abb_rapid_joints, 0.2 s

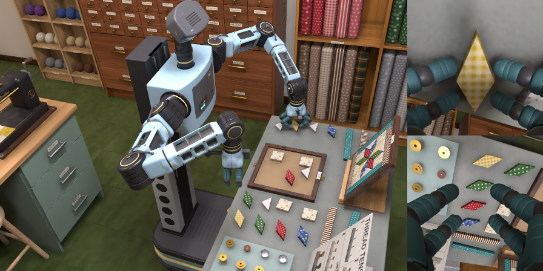R joints 126 86 -105 126 -76 105 116, 350 -336 262, 0 0 -100, -27 96 0, 30, tips 19 -23 131, 19 23 131, -19 23 131, -19 -23 131. L joints 85 64 -112 110 -102 66 -108, 417 282 2, 0 0 -100, -92 -40 0, 29, tips 19 23 109, 19 -22 109, -19 -22 109, -19 23 109. Torso joints 647. Base. Camera 704 -1212 1250, -35 68 -64, 92 38 -10
T_ROB_R: MoveAbsJ [125.9,86.4,-105.1,126.0,-75.6,105.2,115.9], vmax, fine, tool0;
T_ROB_R: g_MoveTo 29.7;
T_ROB_R: Set_thumb [18.6,-23.3,131.5];
T_ROB_R: Set_index [18.6,22.6,131.0];
T_ROB_R: Set_middle [-18.6,22.6,131.0];
T_ROB_R: Set_ring [-18.6,-22.9,131.0];
T_ROB_L: MoveAbsJ [85.3,64.0,-112.4,109.6,-101.6,65.7,-108.0], vmax, fine, tool0;
T_ROB_L: g_MoveTo 28.9;
T_ROB_L: Set_thumb [18.5,22.7,109.4];
T_ROB_L: Set_index [18.6,-22.4,109.2];
T_ROB_L: Set_middle [-18.6,-22.3,109.3];
T_ROB_L: Set_ring [-18.6,22.8,109.3];
Set_torso [647.4];
Set_base [0.0,0.0,0.0];

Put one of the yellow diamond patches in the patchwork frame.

T_ROB_R: g_MoveTo 30.1;
T_ROB_R: Set_thumb [18.6,-23.5,131.5];
T_ROB_R: Set_index [18.6,23.0,131.1];
T_ROB_R: Set_middle [-18.6,23.0,131.1];
T_ROB_R: Set_ring [-18.6,-23.3,131.1];
T_ROB_L: MoveAbsJ [85.3,64.0,-112.4,109.8,-101.7,65.7,-107.9], vmax, fine, tool0;
T_ROB_L: g_MoveTo 27.6;
T_ROB_L: Set_thumb [18.5,20.2,109.3];
T_ROB_L: Set_index [18.6,-19.9,109.1];
T_ROB_L: Set_middle [-18.6,-19.9,109.3];
T_ROB_L: Set_ring [-18.6,20.3,109.3];
Set_base [-0.1,-0.1,0.0];
